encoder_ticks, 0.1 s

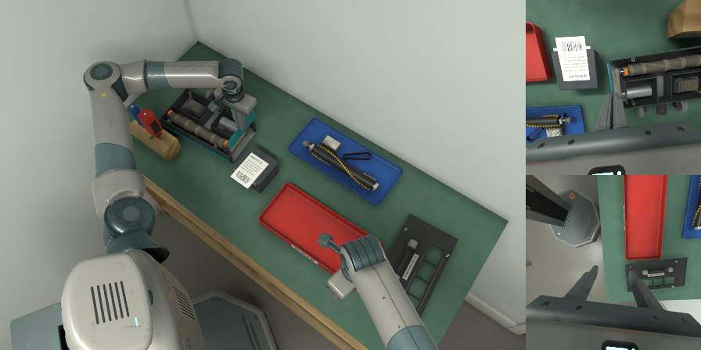R joints 113 21 -105 113 -72 76 -23, 503 -37 266, 0 0 -100, 94 34 0, 72. L joints 64 90 -70 109 88 -85 55, 435 590 145, 0 0 -100, -58 81 0, 3. Torso joints 748. Base. Camera 303 -175 1297, 10 43 -89, 93 -36 -7
3337,2292,850,3338,1224,2913,1791,72,2774,3069,1257,3289,3046,1086,2676,3,748,0,0,2048

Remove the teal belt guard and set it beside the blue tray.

3338,2291,850,3336,1226,2913,1788,72,2860,2980,1241,3205,3042,1011,2674,0,747,0,0,2048
